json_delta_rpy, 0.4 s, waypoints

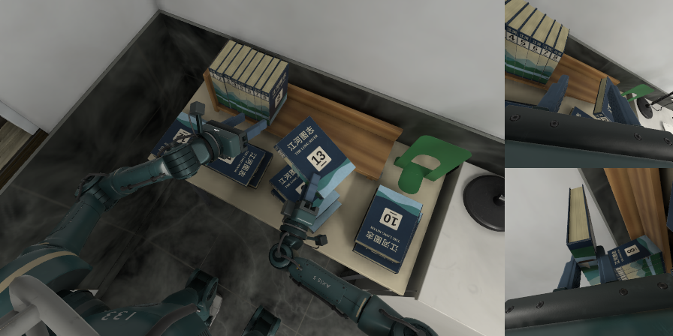R 542 -78 965, 99 11 8, 4 30 -95, 24. L 568 113 1072, 89 -24 -39, -8 -92 38, 62. Base. Camera 262 -112 1695, 30 24 -92, 49 -87 -7

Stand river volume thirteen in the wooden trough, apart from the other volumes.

{"right": {"position": {"x": 28.2, "y": 38.2, "z": 55.6}, "rotation": {"roll": 23.5, "pitch": -4.7, "yaw": 2.7}, "grip": 0.00}, "left": {"position": {"x": -34.2, "y": -25.6, "z": 67.2}, "rotation": {"roll": -18.5, "pitch": 10.4, "yaw": -8.2}}, "base": {"forward": 0.0, "left": 0.1, "turn_left": 0.0}}
